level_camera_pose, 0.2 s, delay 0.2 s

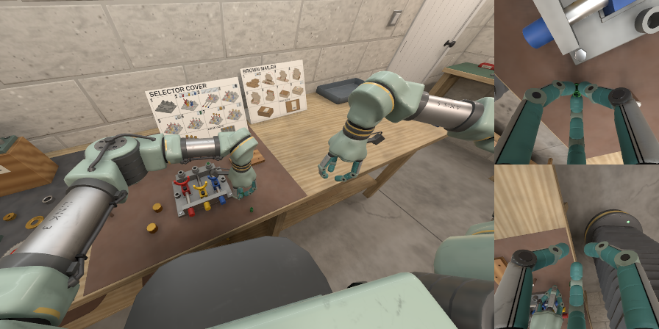R 260 386 329, 0 100 0, -27 0 -96, 24, tips 0 -20 147, 17 10 147, -17 10 147. L -18 527 351, 0 100 0, -49 0 87, 7, tips 0 11 147, 9 -5 146, -11 -6 146. Base. Head -12 46. Camera 1377, 0 72 69, 100 0 0
R565596332500600500473500404024t500500500i500500500m500500500 L495632338500600500451500587007t500500500i500500500m500500500 B500500500 E500500

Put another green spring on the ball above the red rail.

L486612341500600500453500588000t500494497i492504495m507504496
